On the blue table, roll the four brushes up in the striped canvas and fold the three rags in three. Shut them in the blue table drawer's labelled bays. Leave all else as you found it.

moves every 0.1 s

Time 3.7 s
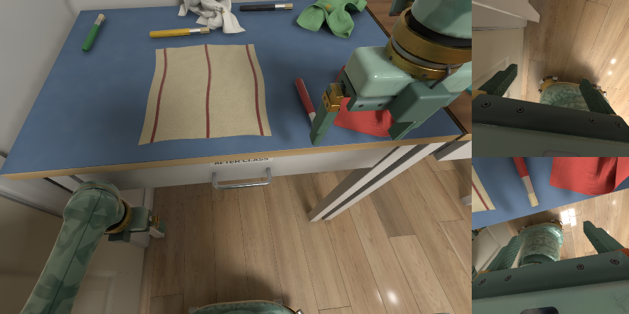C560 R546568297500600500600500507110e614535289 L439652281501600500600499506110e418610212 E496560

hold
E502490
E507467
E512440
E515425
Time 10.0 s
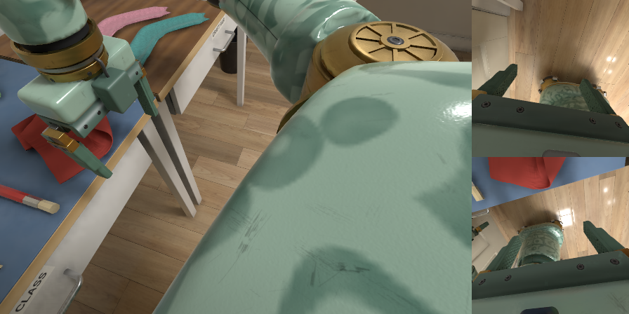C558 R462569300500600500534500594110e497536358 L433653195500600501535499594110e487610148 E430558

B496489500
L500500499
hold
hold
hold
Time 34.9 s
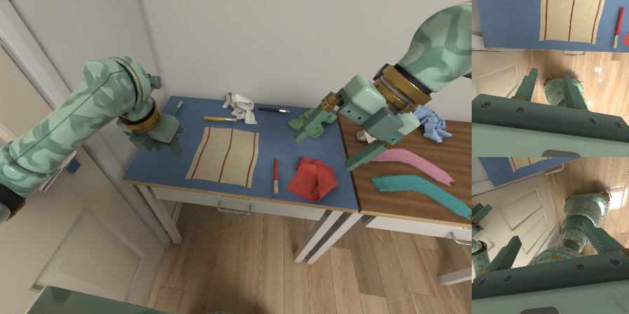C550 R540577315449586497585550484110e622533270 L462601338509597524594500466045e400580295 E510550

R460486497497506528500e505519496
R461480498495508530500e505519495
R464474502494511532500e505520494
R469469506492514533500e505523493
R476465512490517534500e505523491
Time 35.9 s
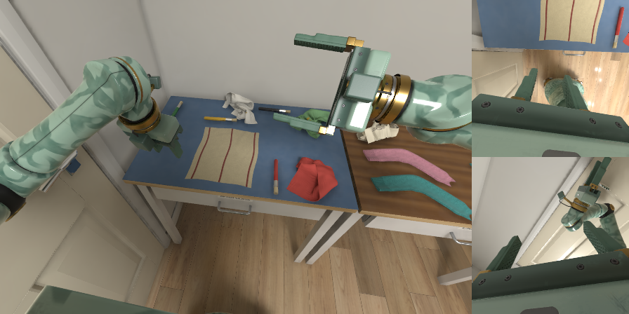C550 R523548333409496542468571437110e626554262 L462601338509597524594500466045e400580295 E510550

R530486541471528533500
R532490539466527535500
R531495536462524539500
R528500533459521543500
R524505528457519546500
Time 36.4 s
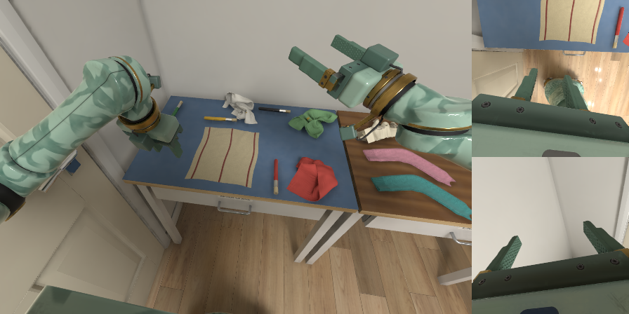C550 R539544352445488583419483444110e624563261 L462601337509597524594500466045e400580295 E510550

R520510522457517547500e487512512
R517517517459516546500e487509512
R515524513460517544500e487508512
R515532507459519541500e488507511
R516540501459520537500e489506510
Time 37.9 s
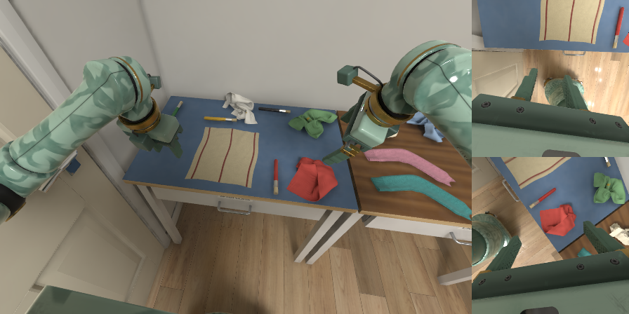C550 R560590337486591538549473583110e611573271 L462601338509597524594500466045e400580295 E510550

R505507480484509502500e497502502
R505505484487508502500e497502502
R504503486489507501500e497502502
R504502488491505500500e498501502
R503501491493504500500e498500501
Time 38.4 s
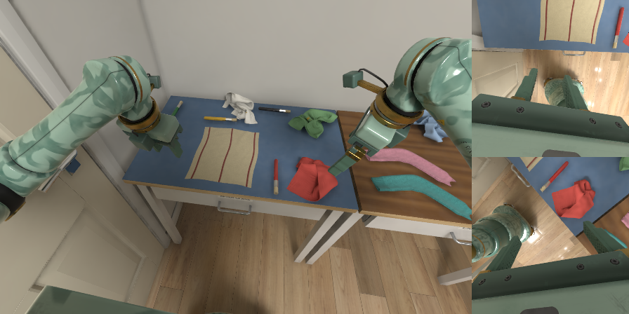C550 R562593328487598517562495578110e610574272 L462601337509597524594500466045e400580295 E510550

R502501493494503500500e498501501
R502501495496502500500e499501501
R502500497497502500500
R501499498
hold
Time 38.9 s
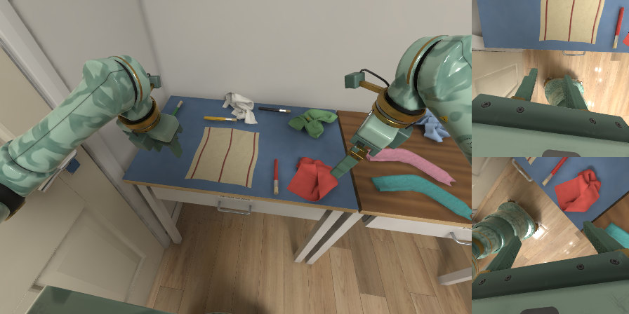C550 R563593326487599511565500576110e610574272 L462600337509597524594500466045e400580295 E510550

hold
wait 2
E495510
E482533
E468559
E461572
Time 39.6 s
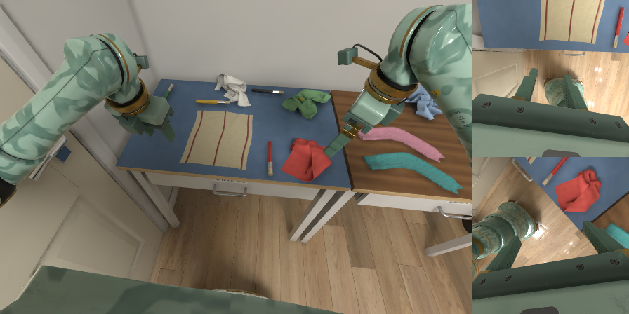C556 R558591331486599510560500580110e607572279 L456599336507597524596500472045e396578290 E507556

E467563
hold
hold
hold
hold
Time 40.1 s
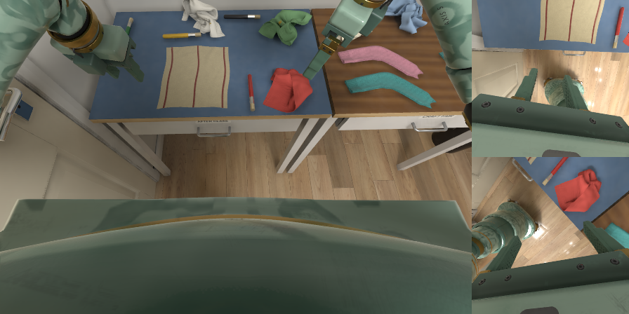C568 R546588340485599509551500586110e601569294 L445595334504597525598500483045e390574281 E500569

hold
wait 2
R499500504500499501460 L499499508503500499497
R499500508500498501460 L499499518506499499500
R498500514500498501460e493498505 L500499529508498499500e519518502
R497499518501498501469e493494507 L499499536510498499500
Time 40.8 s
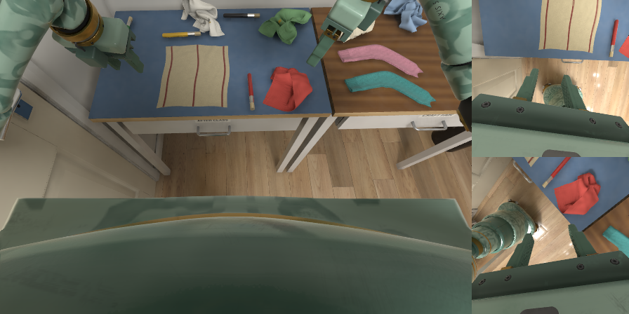C569 R546588342484598508549501587062e600569296 L445595339505595531599500484042e394578282 E500569

R496499520501497501500e493493508 L498499539512497499500
R497499520501497501500e493493508 L498499540513497498500
R497498520501497501500e492493508 L499498540513497498500
R496499519501497501500 L499497539512497499500
R497499515501498501500 L499497532510498499500
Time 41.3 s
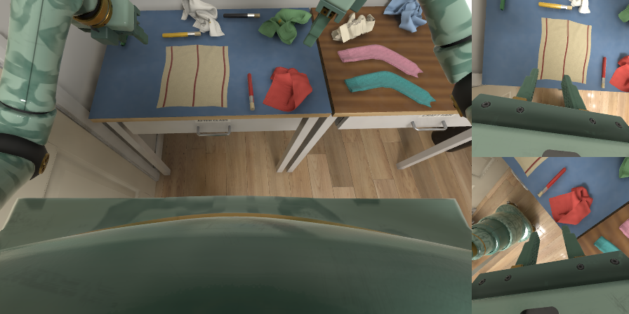C569 R544588354482598508544501590040e595565300 L444595362506586551599499489042e407587284 E500569

R498499510501499501500 L499498523508498499500
R499499505 L499498512505499500500
hold
hold
hold
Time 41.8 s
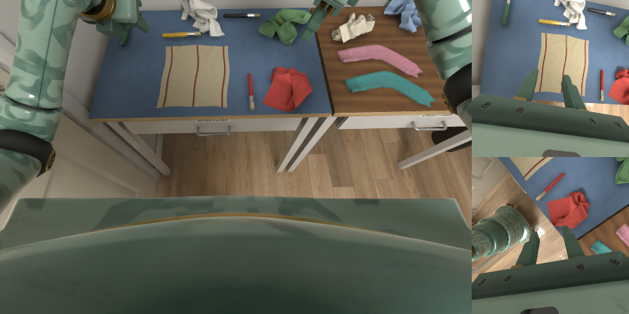C569 R543588357481598509543500590040e593565301 L444594369506582557600500490042e409587285 E500569

hold
hold
hold
L501499499
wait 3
Le506504499
Le520513498
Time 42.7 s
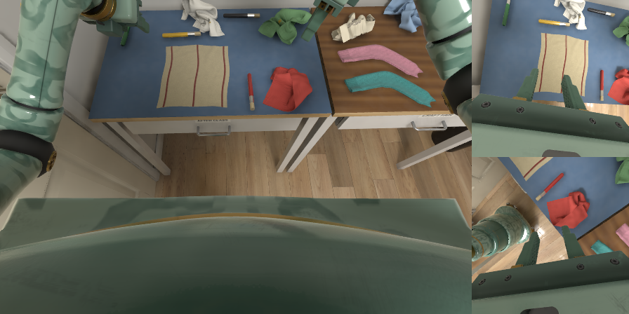C569 R543588357481598509543500590040e593565301 L444594369506582557600500490042e410588284 E500569

Le533518498
Le539518498
Le540515498
Le541512498
L500500499e540508499
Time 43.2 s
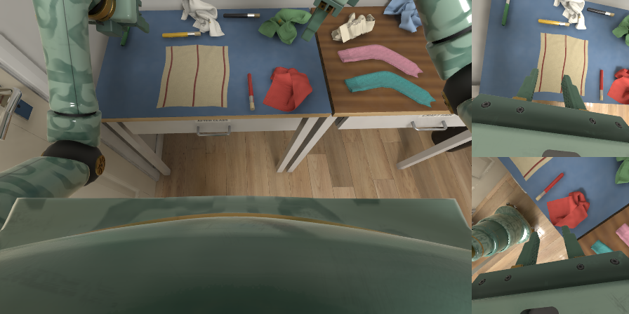C569 R543588357481598509543500590040e593565301 L444594369506582557600499490042e429596284 E500569

Le526504499
hold
hold
hold
L500500500
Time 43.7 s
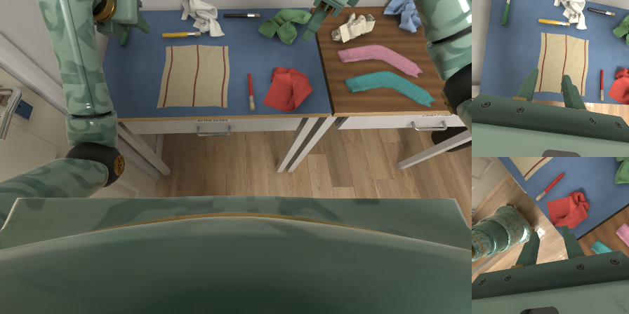C569 R543588357481598509543500590040e593565301 L444594369506582557600500491042e436597283 E500569

hold
B501500500
B504500500
B506499500
B508499500
B511499500
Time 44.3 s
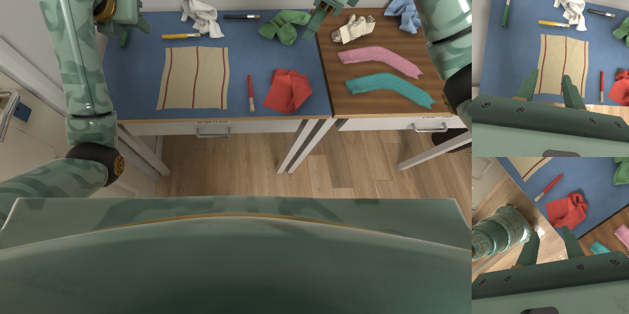C569 R543588357481598509543500590040e593565301 L444594369506582557600500491042e436597283 E500569

B513499500
B515498500
B517498500
B519498499
B521498499
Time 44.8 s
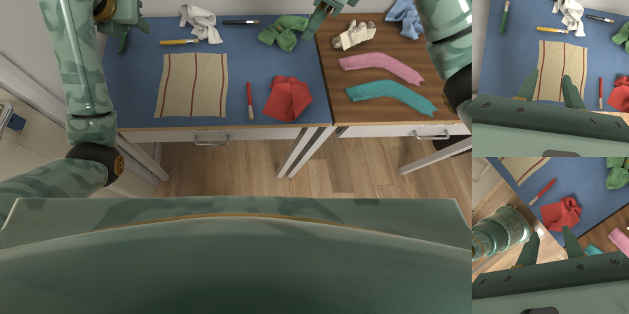C569 R543588357481598509543500590040e592566301 L444594369505582557600500491042e436597283 E500569

B522497500
B524497500
B525497500
B526497500
B526497500
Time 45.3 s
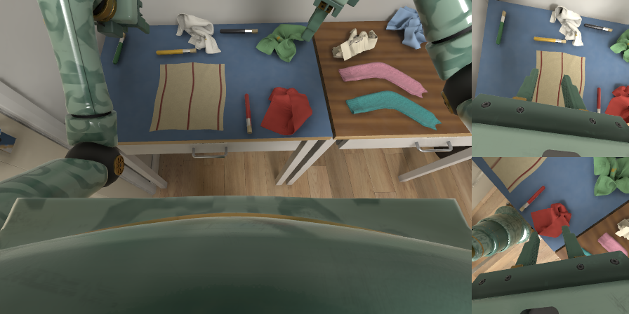C569 R543588357481598509543500590040e593565301 L444594369505582557600500491042e436597283 E500569

B527497500
B527497500
B528497500
B528497499
B527497499
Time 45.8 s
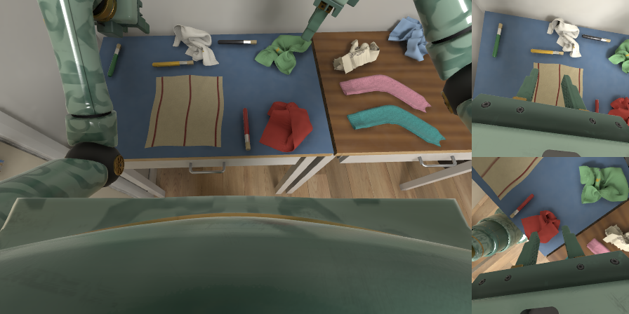C569 R543588357481598509543500590040e593565301 L444594369506582557600500491042e436597283 E500569

B527497500
B526497500
B525497500
B524497500
B523497500
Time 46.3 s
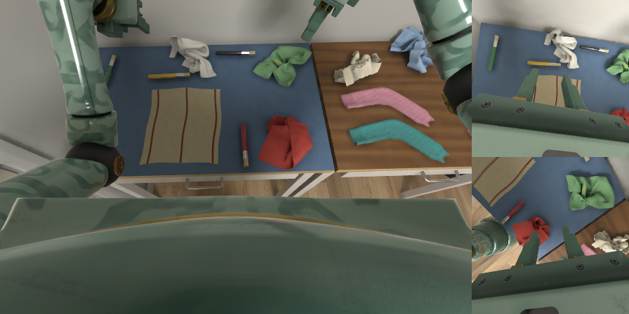C569 R543588357481598509543500590040e593565301 L444594369505582557600500491042e436597283 E500569

B522498500
B520498500
B518498500
R500499499 B516498500
B514498499
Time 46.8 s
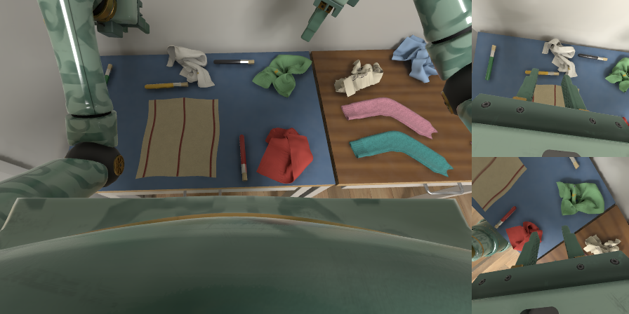C569 R543588357481598509543500590040e593565301 L444594369505582557600500491042e436597283 E500569

B511499499
L500499499 B509499500
B507499500
B505499500
hold
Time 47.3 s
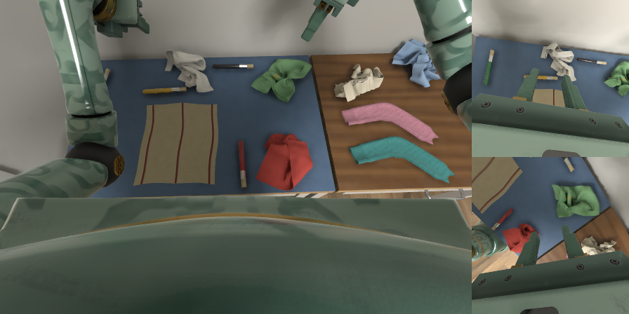C569 R543588357481598509543500590040e593565301 L444594369505582557600500491042e436597283 E500569

B501500508
B500500523
B500500540
B500500549
B500500549
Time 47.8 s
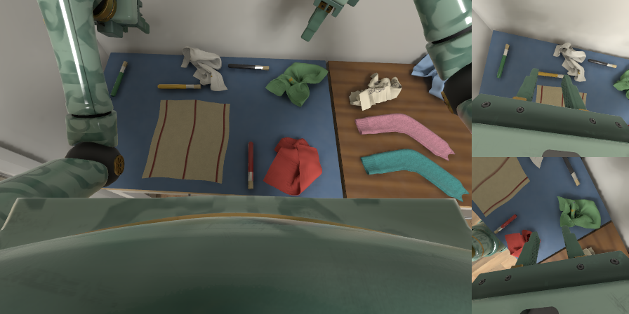C569 R543588357481598509543500590040e593565301 L444594369505582557600500491042e436597283 E500569

B500500538
B500500520
hold
hold
hold
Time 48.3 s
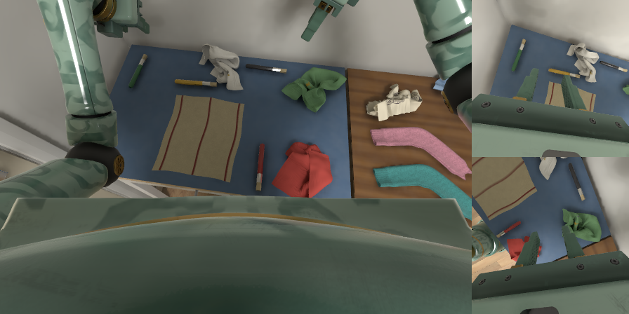C569 R543588357481598509543500590040e592565301 L444594369506582557600500491042e436597283 E500569

hold
hold
E500486
E500462
E500439
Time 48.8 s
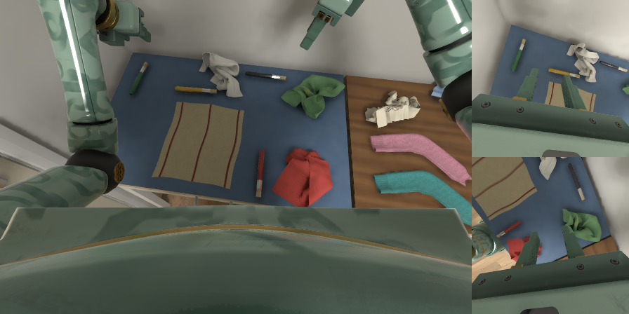C567 R543588357481598509543500590040e593566301 L444594368505582557600500491042e436598283 E500567

E500434
E500451
hold
hold
hold
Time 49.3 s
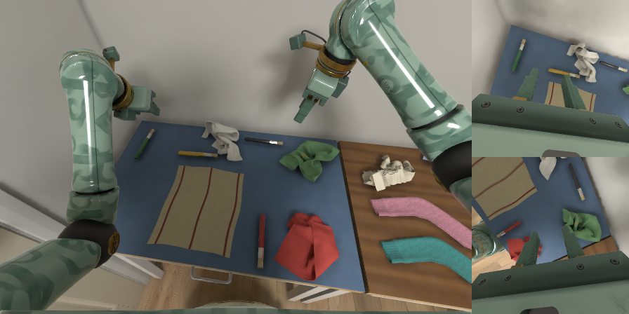C552 R543593353481598509543500590040e592570297 L444599364505582557600500491042e436602279 E500552

hold
hold
hold
R497501503501498498496 L494501503499501500500
R494503508502496496500 L487502508497501500500
R489506513503495494500 L479504513494502501500
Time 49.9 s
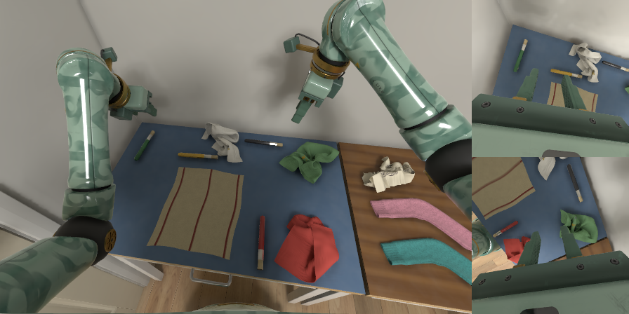C552 R541594355484598510539497592036e590570298 L440600367506584554599500489042e434601281 E500552

R486507517505493492500 L473504516493502501500
R486507519505492491500 L471504517493502501500
R486507519505492491500 L470504517493503501500
R486508518506492491500 L471504517493503501500
R486508518506492491500 L472504516493502501500
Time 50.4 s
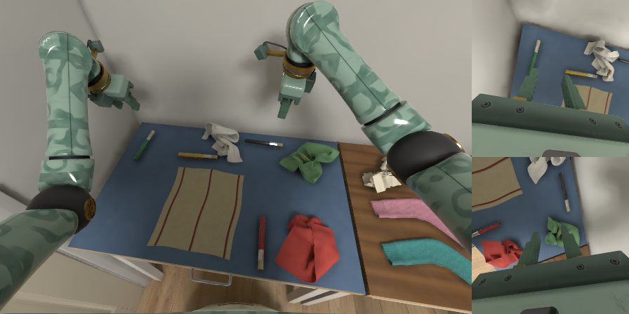C552 R534599365498599517524484596036e576570302 L425602376506591542599500484042e426590290 E500552

R489506515505493493500 L477503513495502500500
R492503511503495495500 L483502509496501500500
R496501505502498497500 L492501504
hold
hold
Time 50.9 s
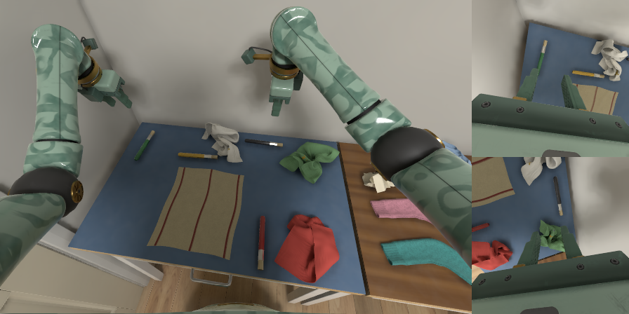C552 R531600369504598520517479596036e569569304 L419604380507593537599500483042e422583294 E500552

hold
R500500500
R500504500e500505501 L500504500e500504501
R500511500e504510502 L501511500e501512502
R500519500e507515504 L500519500e501521502
R500525501e509518505 L500525501e501525502
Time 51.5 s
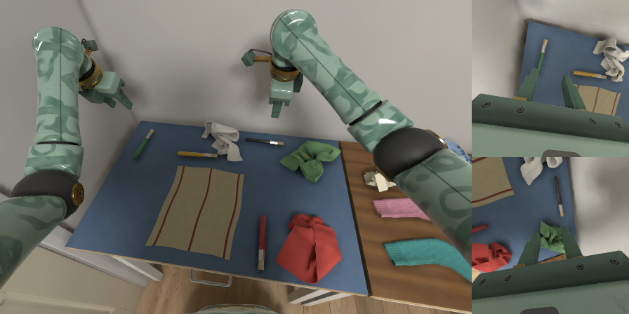C552 R531601368504598520517479596036e571569303 L419605379507593537599500483042e423584293 E500552

R500527500e509519505 L500526500499501500500e501526502
R500524499e508519505 L500523499e501526502
R501520499e508518506 L500521499e501526502
R500519499499500500500e507517506 L500520500e502526503
R500521500e507517507 L500520500e502526503
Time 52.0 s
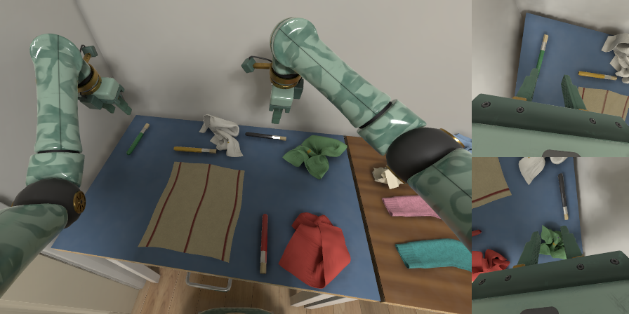C552 R531603364504598520517480596036e575568302 L419606375507593536598499483042e423587291 E500552

R501521500e509517506 L500521500e501527503
R501521499e510517507 L501521499e502527502
R500518499e510515507 L500519499e502527503
R500516499e511512508 L500516499501500501500e503526504
R500512499e511507509 L500511500e504524506
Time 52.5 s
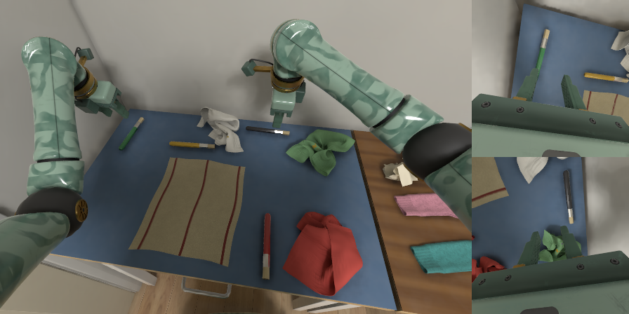C552 R531602360504598520517480596036e580565301 L419605370507593537598500483042e424590288 E500552

R501505499501500500500e510499506 Le503513504
Re505495503
hold
L500500498
L500501499
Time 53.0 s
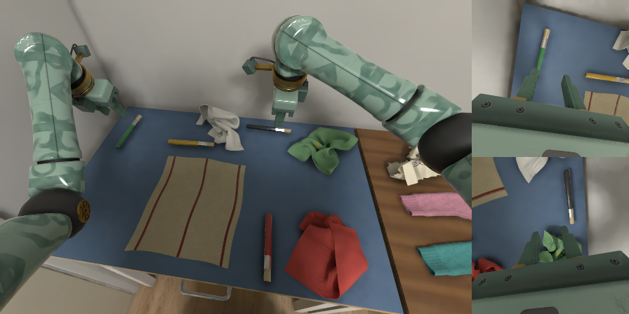C552 R531599358504598521517479596036e583561302 L419603369506593537598500483042e425590288 E500552

hold
R500503503 L499503501
R500507508 L497507503
R499514514 L495512505499500500500
R499519520 L494516507498501500500
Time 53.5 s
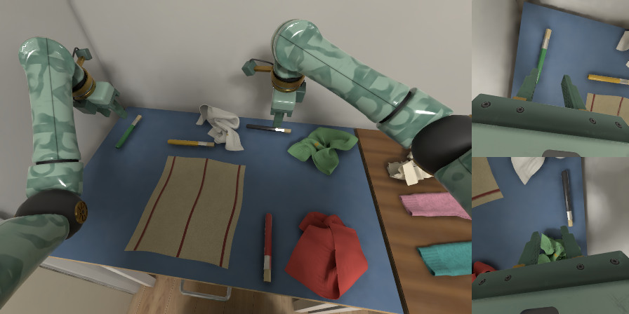C552 R531603362504598520517479596036e580562302 L418606370506593536598500483042e424589287 E500552

R499521524500500500500 L494518508497501500500
R500521525 L493519509498501500500
R500521525 L493519509498501500500
R500521524 L493518508498501500500
R499517521 L495515507
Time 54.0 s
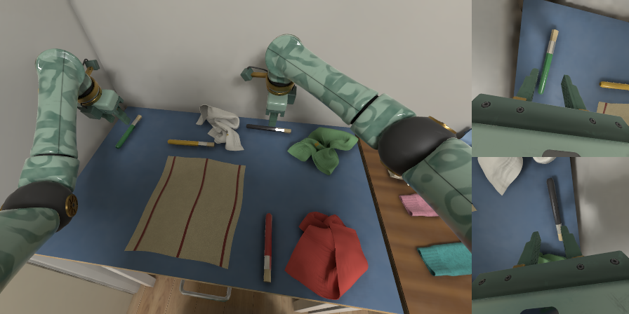C552 R531615374504598519517480597036e568564303 L414616375507595531598499480042e420586289 E500552

R499513516 L496512505499501501500
R500507509 L497506502
R501502504
hold
L501500500
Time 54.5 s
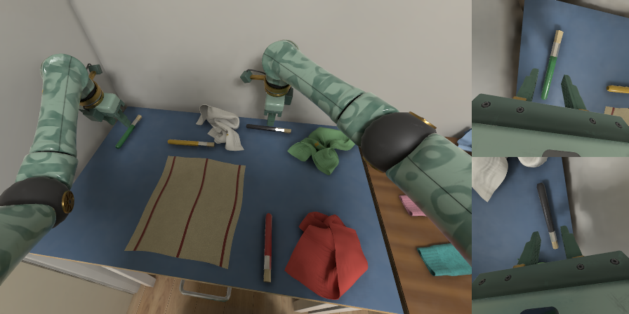C552 R531619379504598520517480597036e562562304 L413620376506595530598500479042e419584290 E500552

hold
R500499500500500501492 L500500500500500500488
R499500505497500501500 L501500500498500500500
R499501508494501502500 L502501502497500500500
R498502504495500501500 L502501502497501500500
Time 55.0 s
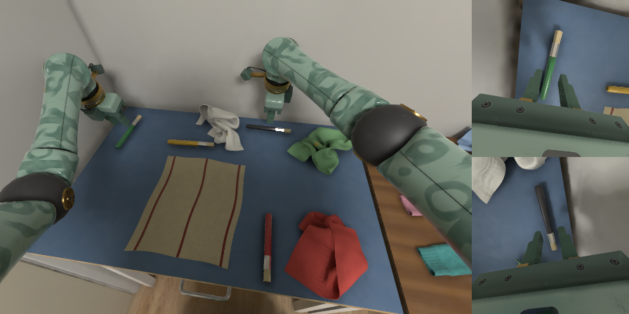C552 R531619381502599515517484597028e554558305 L413620377506596528598500479030e420582291 E500552

R500501500498500500500
hold
R500499500
hold
hold
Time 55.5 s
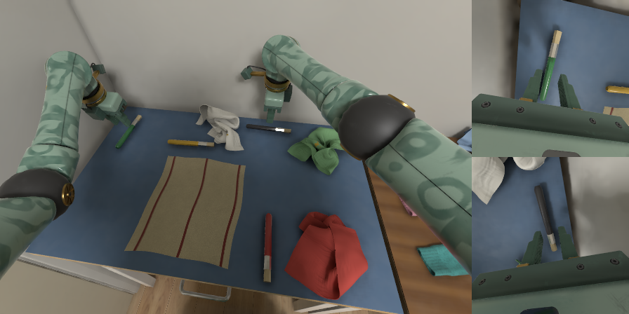C552 R531620381502599513517486598028e551555305 L414620377506596527598500479030e420581292 E500552

hold
hold
hold
R500501499 L500501500
R500508499e503514501 L500508500e502509501
R499517499499500500500e506531502 L500517499e503521502
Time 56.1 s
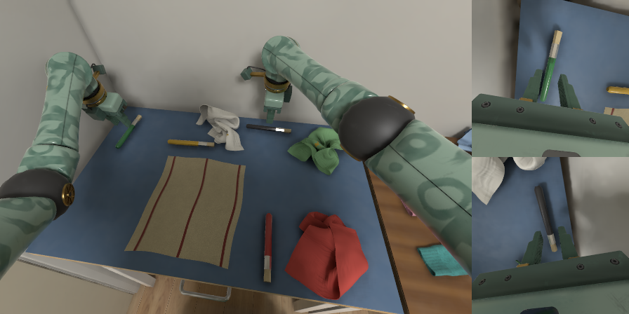C552 R531620381502599514517486598028e551557305 L414621377506596527598499479030e421582292 E500552

R500524500e507543503 L500524499e504530503
R500522501500500500500e507545502 L500522501e504531504
R500514500e505540501 L500515500e505527504
R500505500501500500500e500526499 Le505516503
R500499500e498510498 L500498499
